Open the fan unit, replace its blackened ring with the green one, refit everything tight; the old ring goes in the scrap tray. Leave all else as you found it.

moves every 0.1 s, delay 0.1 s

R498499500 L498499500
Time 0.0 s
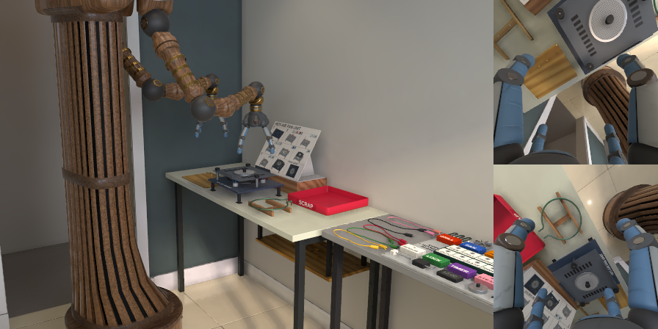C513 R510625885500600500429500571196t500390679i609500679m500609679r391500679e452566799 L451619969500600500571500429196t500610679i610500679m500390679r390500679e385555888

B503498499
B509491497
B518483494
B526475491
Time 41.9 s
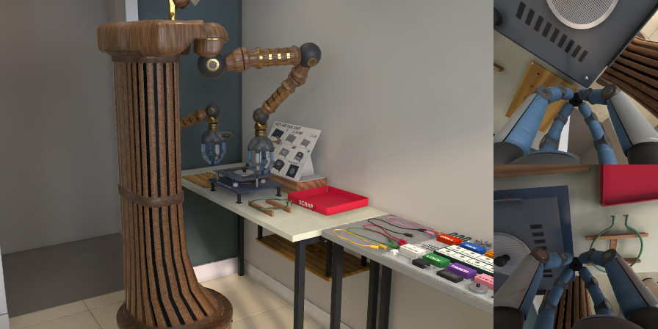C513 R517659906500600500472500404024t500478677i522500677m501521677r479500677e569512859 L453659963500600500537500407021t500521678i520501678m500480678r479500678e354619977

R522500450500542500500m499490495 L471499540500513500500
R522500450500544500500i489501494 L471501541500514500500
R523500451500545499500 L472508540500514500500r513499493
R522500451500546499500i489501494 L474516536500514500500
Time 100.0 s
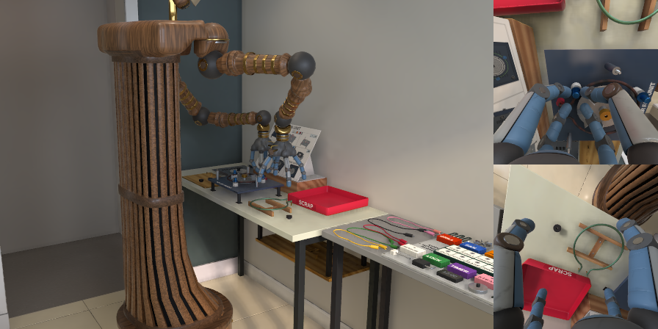C513 R541655852500600500477500597196t500391679i610500679m500610679r390500679e552521771 L521666939500600500478500402031t500525679i526500679m500475679r475500679e433600995

L498511500
L498508500
L499504500
L499502500
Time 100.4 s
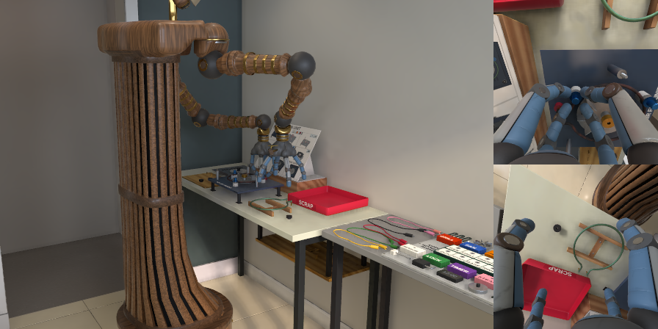C513 R541655852500600500477500597196t500391679i610500679m500610679r390500679e552521771 L521671939500600500478500402031t500525679i526500679m500475679r475500679e432602993

hold
L498500501
Lt500497500i497500500m500503500r503500500
Lt500494500i495500500m500505500r505500500
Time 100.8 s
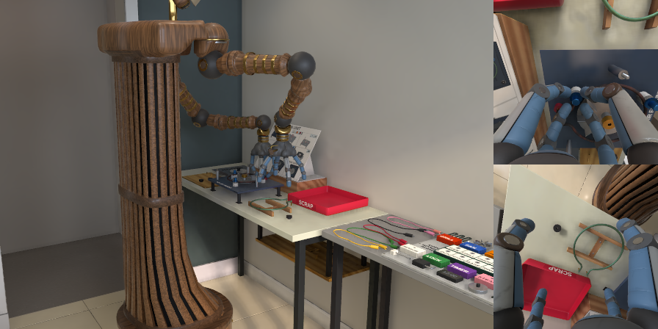C513 R541655852500600500477500597196t500391679i610500679m500610679r390500679e552521771 L521672939500600500478500402031t500525679i526500679m500475679r475500679e432602993

hold
Lt500494500i495500500m500505500r505500500
Lt500494500i495500500m500505500r505500500
Lt500494500i495500500m500505500r505500500
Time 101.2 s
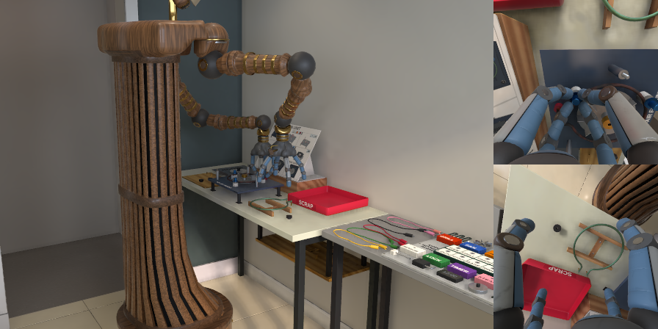C513 R541655852500600500477500597196t500391679i610500679m500610679r390500679e552521771 L521672939500600500478500402021t500519679i521500679m500479679r479500679e432602993

Lt500494500i495500500m500505500r506500500
L499500500t500500499i494500500m500506500r506500500
Li494500500m500501500r501500500
Lt500492496i493500496m500508495r509500495
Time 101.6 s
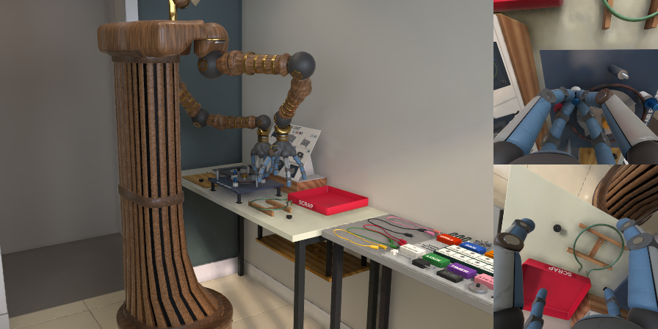C513 R541655852500600500477500597196t500391679i610500679m500610679r390500679e552521771 L521671939500600500478500402013t500516680i515500680m500484680r484500681e432602993

Lt500481491i479500486m500522486r523499485
Lt500473483i467500474m500535474r537499473
Lt500471480i463500470m500539470r540500469
hold
Lt500472481i462500470
Lm500540469
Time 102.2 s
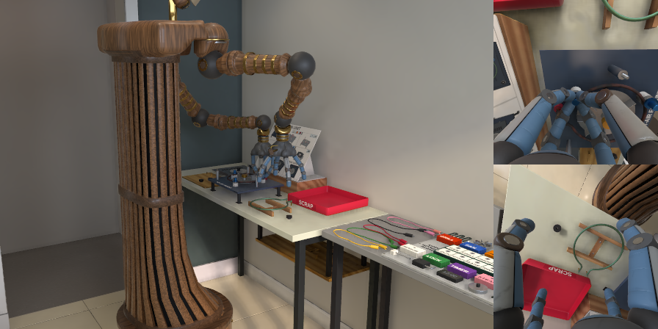C513 R541655852500600500477500597196t500391679i610500679m500610679r390500679e552521771 L521671939500600501478501402009t500513679i514500679m500484679r484500680e432602993

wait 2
L499498501
L499496501
L499494501t500475484i465500473m499537473r537500472
L499492501t500473481i462500469m499540469r541500468e503495503
L499490501
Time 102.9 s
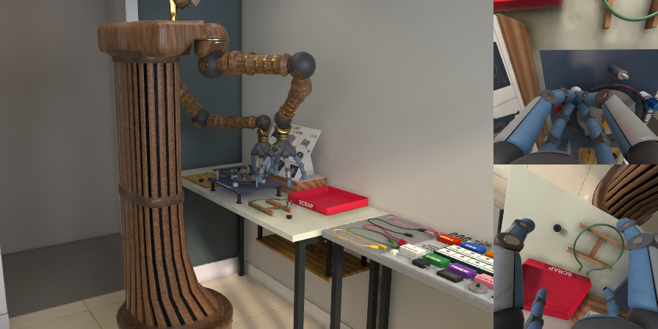C513 R541655852500600500477500597196t500391679i610500679m500610679r390500679e552521771 L521671939500600501478501403009t500513679i514500679m500484679r484500680e432602993

L499493500t500474482
L498491499t500479487i468501477m500535476r534500476
L498489500t500482489i472501480m500531479r531499479
L499492500
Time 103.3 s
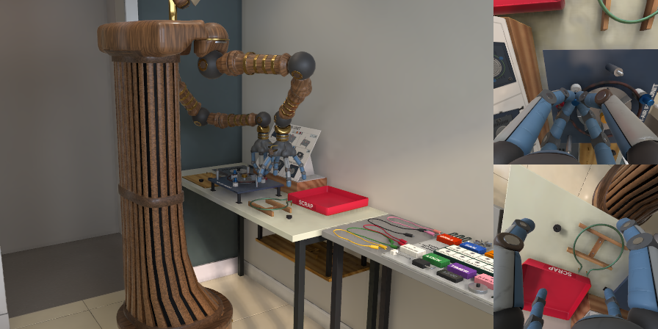C513 R541655852500600500477500597196t500391679i610500679m500610679r390500679e552521771 L521667939500600500478500402009t500512679i514499679m500484680r484500680e432601994

L499497500
hold
hold
L497489501
L493480504
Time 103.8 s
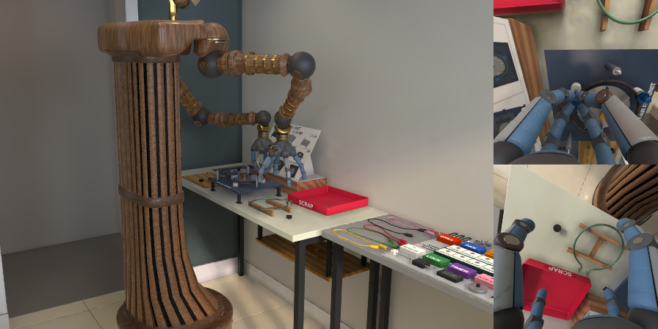C513 R541655852500600500477500597196t500391679i610500679m500610679r390500679e552521771 L521666939500600500478500402009t500512679i514499679m500484680r484500680e433600994

L481482513e486496514
L467489523t499479487i468501476m500535475r535499475e470499519
L459494529t499481489i470501478m500533477r533499477e460502519
L456498530t499478486i467501474m500536473r536499473e456502518
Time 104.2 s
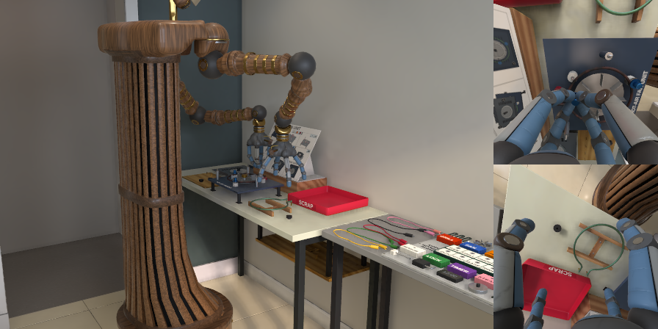C513 R541655852500600500477500597196t500391679i610500679m500610679r390500679e552521771 L513659944501600500478501402009t500512679i514499679m500484680r484500680e425600999

L456499531t499476484i463501471m500540469r539499470e454500516
L457500531t499475483i462501469m500541468r541499468e453498515
L457500531t499475483m500541467e453495514
L456500531t499475483e452493513
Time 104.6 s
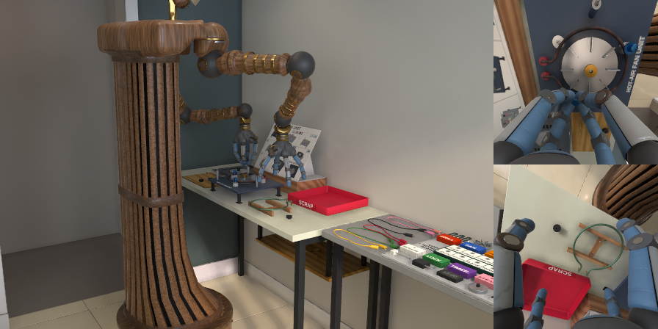C513 R541654852500600500477500597196t500391679i610500679m500610679r390500679e552521770 L495658958501600500478500402009t500512679i514499679m500484680r484500680e403600999

L456500531e452490512
L456500531e452488511
L456500530e451486509
L456501531e451484506
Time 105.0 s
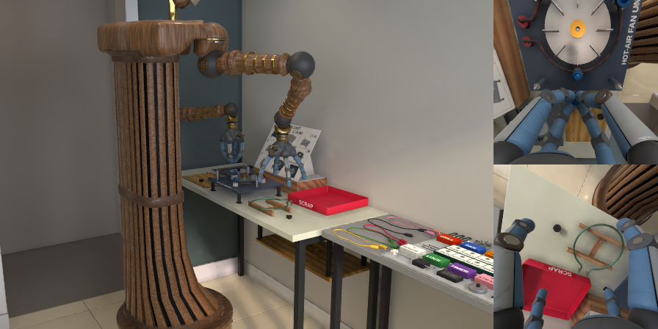C513 R541655852500600500477500597196t500391679i610500679m500610679r390500679e552521770 L476658972501600500478500402009t500512679i514499679m500484680r484500680e380596999

L457505530e452484503
L460512528t499478486i464501472m500539470r538499471e455485499
L469527522t499483490i471501479m500532477r531499478e466492495
L479540515t499483490
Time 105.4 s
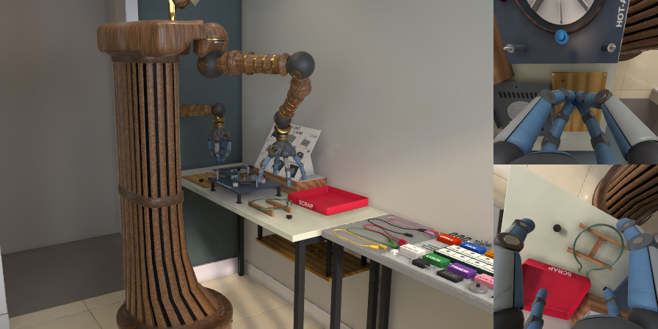C513 R541654852500600500477500597196t500391679i610500679m500610679r390500679e552521770 L458661986501600500478500403009t500512679i514499679m500484680r484500680e357589999

L489547507t499482489i470501478m499534476r533498477
L497548502t499479487i466501474m499537473r536498473
L500541499t499476485i463501471m499540469r540498470
L499530499t499475484i462501469m499541467r541499468
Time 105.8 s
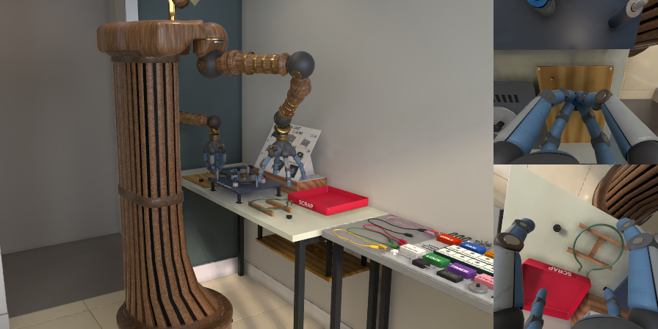C513 R541654852500600500477500597196t500391679i610500679m500610679r390500679e552521771 L452681990500600500478500402009t500513679i514499679m500484680r484500680e352592999

L498520499t499476484
L498513500t499476484e503502499
L499507499t499478486i464501472m499539470r539498471
Lt499484490i471501479m499532477r532498478
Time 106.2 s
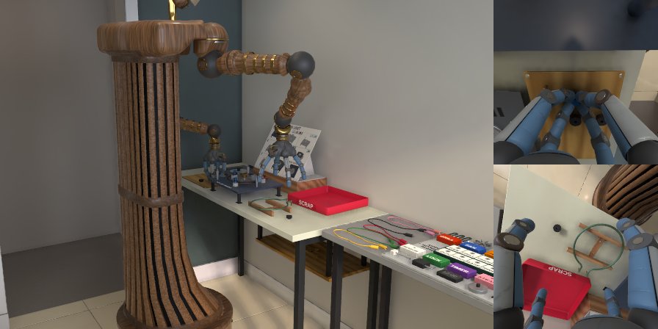C513 R541654852500600500477500597196t500391679i610500679m500610679r390500679e552521771 L452692990500600500478500402009t500512679i514499679m500484680r484500680e353595999

Lt499482490i469501478m499534476r533498477
Lt499480487i466501474m499537472r537498473
Lt499483490i472501480m500530479r530498480
Lt500494497i490500494m500511494r511499494
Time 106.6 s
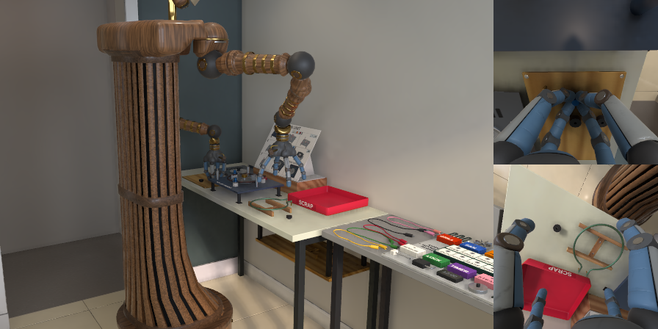C513 R541655852500600500477500597196t500391679i610500679m500610679r390500679e552521771 L452692990500600500478500402009t500513679i514499679m500484679r484500680e353595999

R499499500 Lt500501500i501500500m500499500r499500500
Lt500501500i502500500r498500500
Lt500502500i502500500m500498500r498500500
Lt500502500i502500500m500498500r498500500
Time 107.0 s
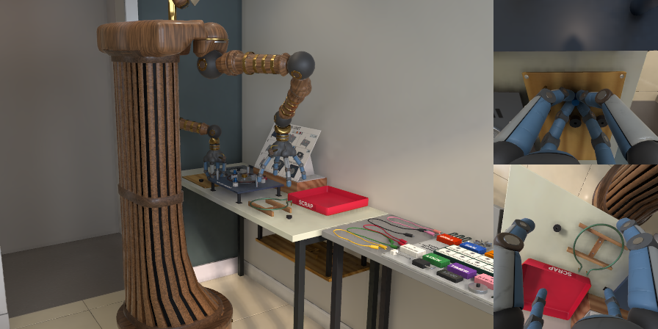C513 R541655852500600500477500597196t500391679i610500679m500610679r390500679e552521771 L452692990500600500478500402013t500514680i516499679m500482680r482499680e353595999

Lt500507500i505500500m500494500r495500500
Lt500513499i510500500m500489499r489501499
Lt500510499i508501500m500491499r491501499
Lt500505500m500496500r496500500
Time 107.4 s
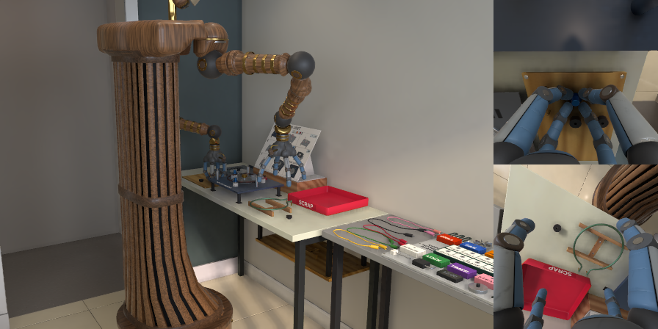C513 R541655852500600500477500597196t500391679i610500679m500610679r390500679e552521771 L452693990500600500478500402029t500524679i522499679m500476679r476500679e353595999

hold
Lt500499500r501500500
Lm500501500
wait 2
L499487500
L499473500
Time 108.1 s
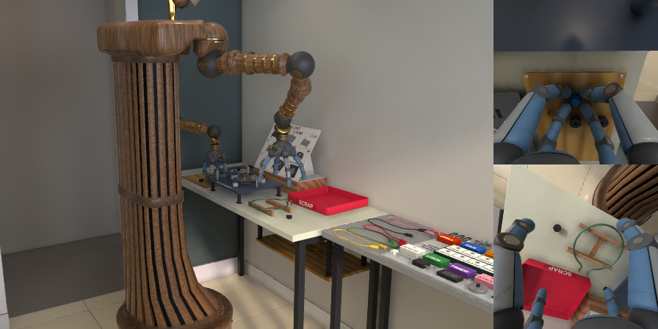C513 R541655852500600500477500597196t500391679i610500679m500610679r390500679e552521771 L452692990500600500478500402033t500526679i525500679m500474679r474500679e353595999

L499461500
L499452499e499486512
L501449495e503487513
L505451488e509492510
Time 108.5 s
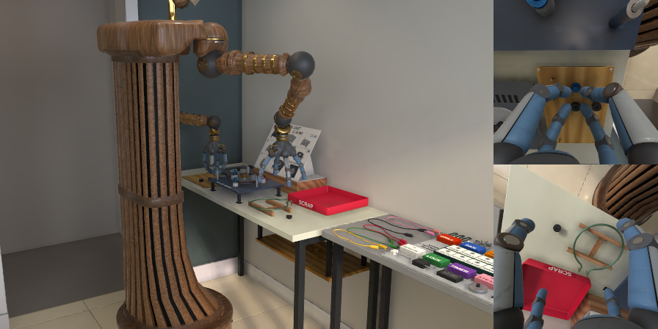C513 R541655852500600500477500597196t500391679i610500679m500610679r390500679e552521771 L452676990500600500478500402033t500526679i525500679m500474679r474500679e351591999

L512462474e521502506
L518476462e532513502
L521488454e539521496
L522496451e542523492
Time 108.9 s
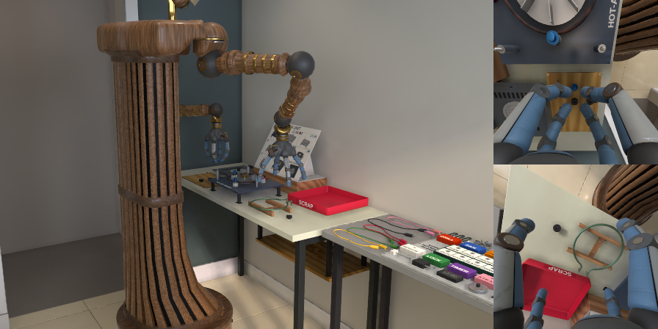C513 R541655852500600500477500597196t500391679i610500679m500610679r390500679e552521771 L457659979500600500478500402033t500526679i525500679m500474679r474500679e359591999

L522500450
L522500451
L521499451
L521500452e543521479
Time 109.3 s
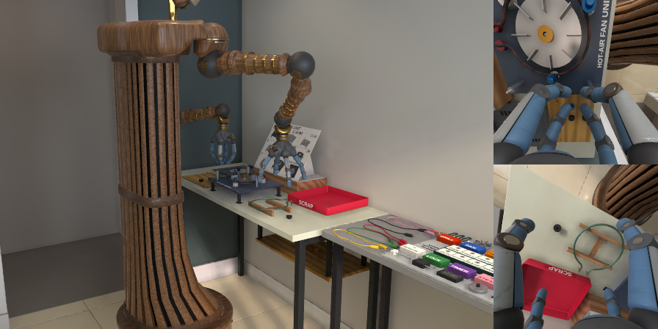C513 R541655852500600500477500597196t500391679i610500679m500610679r390500679e552521771 L467658957500600500478500402033t500526679i525500679m500474679r474500679e378602999

L521500452e543519477
L521500452e541519473
L521502452e539518470
L520504454e536515471
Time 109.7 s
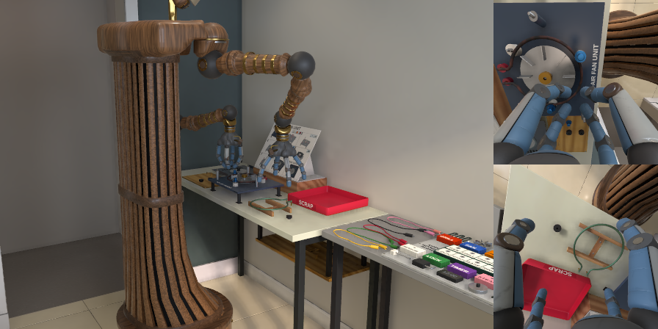C513 R541655852500600500477500597196t500391679i610500679m500610679r390500679e552521771 L477658935499600500478500402033t500526679i525500679m500474679r474500679e397611997

L514511467e527504486
L507517482e517495502
L502511495e507494507
L499503501
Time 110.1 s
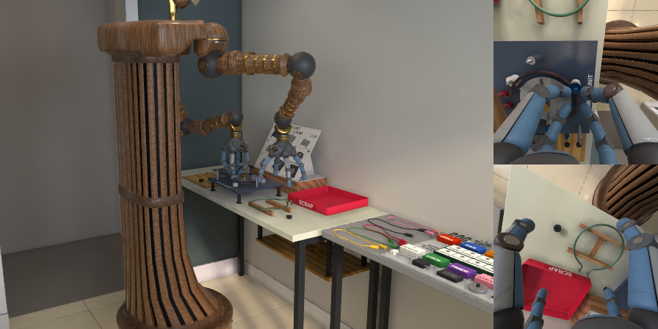C513 R541655852500600500477500597196t500391679i610500679m500610679r390500679e552521771 L484663920499600501478501402033t500526679i525500679m500474679r474500679e410614989

hold
hold
hold
hold
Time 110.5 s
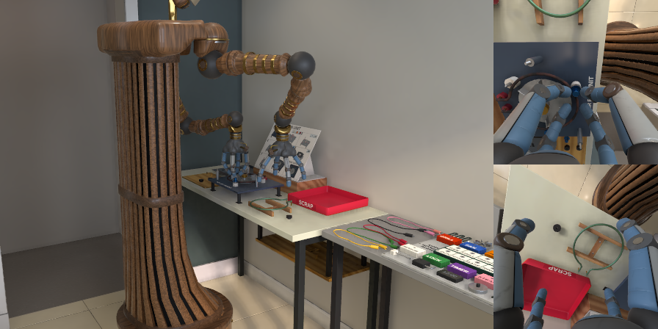C513 R541654852500600500477500597196t500391679i610500679m500610679r390500679e552521771 L484664920500600500478500402033t500526679i525500679m500474679r474500679e410613990

hold
hold
hold
L498506500
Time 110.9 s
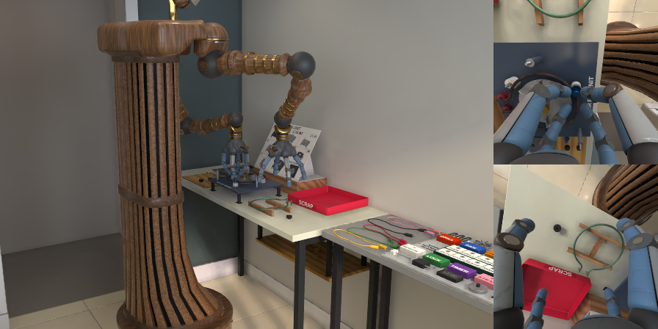C513 R541655852500600500477500597196t500391679i610500679m500610679r390500679e552521771 L484664920500600500478500402033t500526679i525500679m500474679r474500679e410613990

L499513500
L499514500
L499512500
L499508500
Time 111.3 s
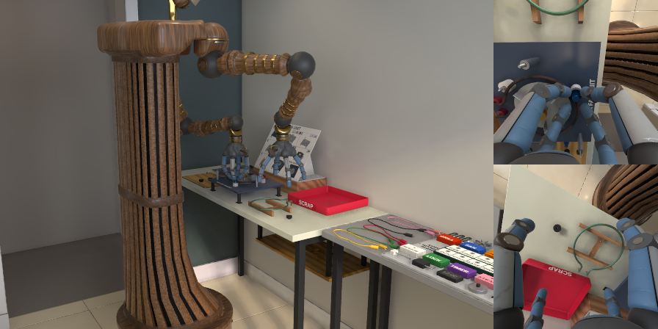C513 R541655852500600500477500597196t500391679i610500679m500610679r390500679e552521771 L484669920500600500478500402033t500526679i525500679m500474679r474500679e409614990

L499504500
L498502500
L498501500
hold
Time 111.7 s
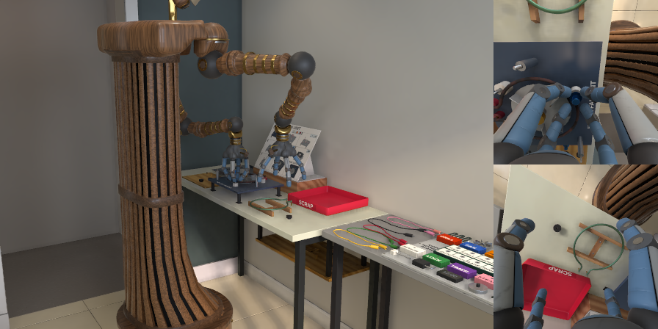C513 R541655852500600500477500597196t500391679i610500679m500610679r390500679e552521771 L484671920500600500478500402033t500526679i525500679m500474679r474500679e408614990

Lt500497500i497500500m500503500r502500500
Lt500495500i494500500m500506500r505500500
hold
Lt500495500i494500499m500506499r505500500
Lt500495500i494500499m500506499r505500500
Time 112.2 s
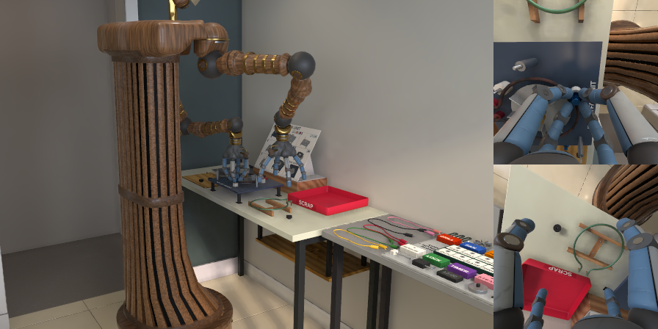C513 R541655852500600500477500597196t500391679i610500679m500610679r390500679e552521771 L484671920500600500478500402023t500521679i520500679m500479679r478500679e408614990

Lt500495500i494500500m500505500r505500500
Lt500495500i495500500m500505500r505500500
Lt500495500i495500500m500505500r505500500
Lt500499499i498500499m500501499r501500499
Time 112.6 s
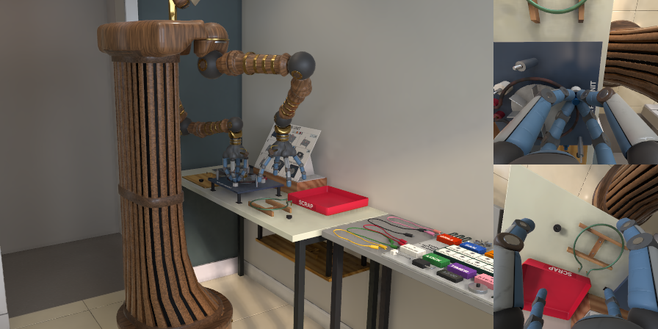C513 R541655852500600500477500597196t500391679i610500679m500610679r390500679e552521771 L484671920500600500478500402013t500516679i516500680m500483679r483500679e408614990

Lt500490494i484500491m500516491r515500491
Lt500480487i470500479m500530480r529500480
Lt500473481i461500469m500538470r538500471
Lt500476484i464500473m500535474r535500474
Lt500482488i471499480m500528481r528500481
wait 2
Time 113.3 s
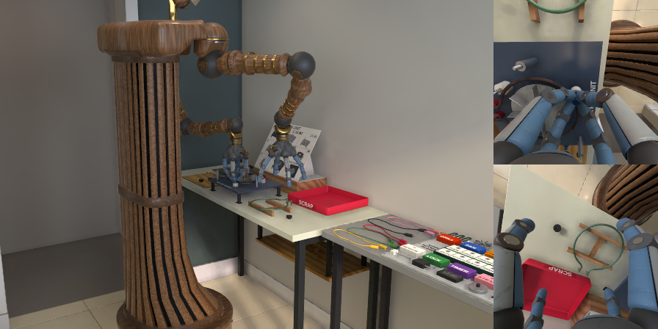C513 R541655852500600500477500597196t500391679i610500679m500610679r390500679e552521771 L484671920500600501478501402010t500514678i514500679m500485679r484500679e408614990

L499498500i471500480
L499496500
L499494500t500481487i470500478m500530479r530500479
L499492500t500478485i466500475m500533476r533500476
L498493501t500476484i463500472m500536472r536500473
L498495501t500482488i469500478m500530478r530500479e503497504
